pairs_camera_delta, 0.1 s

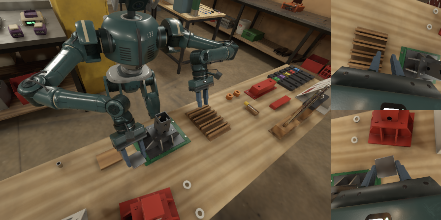R -106 177 575, 21 92 34, -79 37 -49, 52. L 176 -31 743, 17 91 37, -84 33 -44, 28. Base. Camera 651, 10 -69 -72

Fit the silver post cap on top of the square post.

R: position x=+23 y=-51 z=-7 rotation rx=+0.1 ry=-0.4 rz=+1.8 grip=-10 | L: position x=+0 y=+0 z=+0 rotation rx=+0.0 ry=+0.0 rz=+0.1
